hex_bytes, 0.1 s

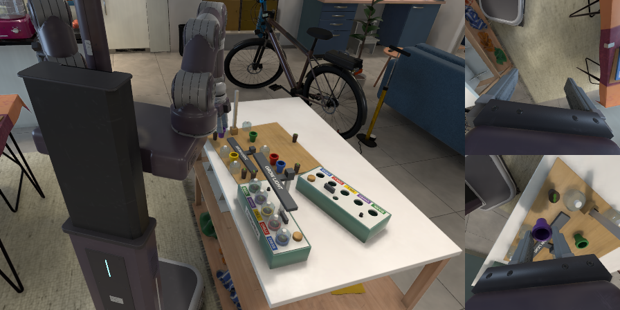R 0 698 1170, 16 98 -7, 41 0 91, 38. L -657 509 1198, 0 100 0, -98 0 22, 94. Base. Camera 803, 4 58 81, 100 -6 0

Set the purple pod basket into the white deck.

6C37FC7A38008008009D9800800800800800800000800800800
